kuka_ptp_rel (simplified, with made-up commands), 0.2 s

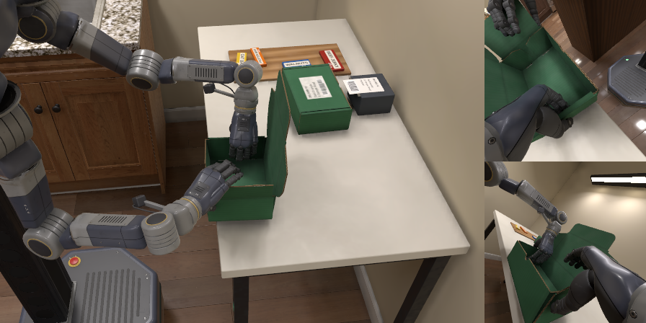R joints 41 10 -17 97 77 -77 -71, 495 -166 123, 43 51 -75, 47 58 67, 85, tips 12 -5 123, 21 94 126, 4 95 125, -13 95 122, -28 96 106. L joints -1 56 -29 42 48 -94 -74, 554 46 31, -7 24 -97, 14 96 23, 5, tips 16 -36 123, 21 -56 124, 4 -56 124, -12 -55 121, -27 -57 109. Torso joints 656. Base. Camera 457 -930 973, 9 70 -71, 99 -12 0

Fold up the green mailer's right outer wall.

R: PTP_REL {A1 2.24, A2 -0.82, A3 1.67, A4 0.72, A5 0.12, A6 -2.88, A7 -0.41}
R: GRIP(76.9)
R: SET_thumb({thumb_x 1.3, thumb_y 0.4, thumb_z 0.7})
R: SET_middle({middle_x 0.0, middle_y -1.1, middle_z 0.0})
R: SET_ring({ring_x 0.0, ring_y -3.1, ring_z 0.0})
R: SET_little({little_x 0.7, little_y -4.2, little_z 1.5})
L: PTP_REL {A1 0.04, A2 -0.09, A3 -0.02, A4 0.24, A5 -0.02, A6 -0.07, A7 0.10}
L: GRIP(0.0)
